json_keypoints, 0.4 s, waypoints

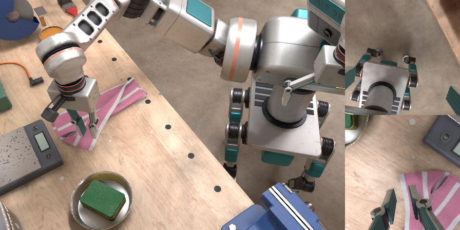R 562 -638 75, 0 0 -100, 0 -100 0, 24. L 433 -64 163, -8 0 -100, 0 -100 0, 144. Camera 1000 -321 765, -61 -12 -78, -20 98 1
{"right": {"points": [563.0, -637.9, 194.5, 562.5, -615.6, 74.6, 562.5, -659.7, 74.5]}, "left": {"points": [443.3, -63.7, 282.9, 433.5, -146.1, 163.6, 433.3, 17.9, 163.1]}}

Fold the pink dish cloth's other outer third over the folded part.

{"right": {"points": [563.8, -639.7, 136.8, 563.7, -617.4, 16.8, 563.4, -661.4, 16.7]}, "left": {"points": [443.5, -63.9, 282.8, 433.8, -146.2, 163.4, 433.6, 17.8, 163.0]}}
